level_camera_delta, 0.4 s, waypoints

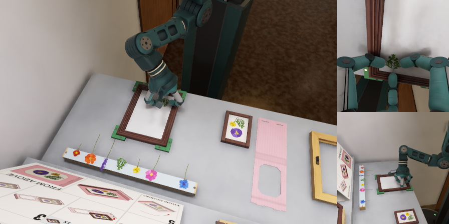R -7 704 509, 7 100 7, -82 2 58, 33, tips 0 -25 136, 21 12 136, -21 12 136. Base. Camera 714, 0 84 55, 100 0 0

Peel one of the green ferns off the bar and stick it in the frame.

R500497500500500500503t500500500i502501500m498501500 B500500500
